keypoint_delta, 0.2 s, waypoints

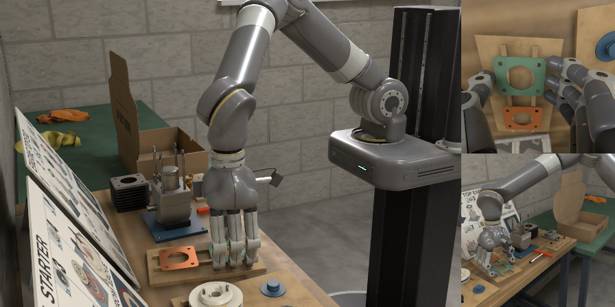R -11 481 823, 0 100 -2, 20 -2 -98, 79, tips 0 -81 178, 30 21 178, 0 21 178, -30 21 178. Base. Camera 1364, -1 33 95, 100 2 0

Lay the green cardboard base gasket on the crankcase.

R500500500504500481496501518t500510502i500500500m500500500r500500500
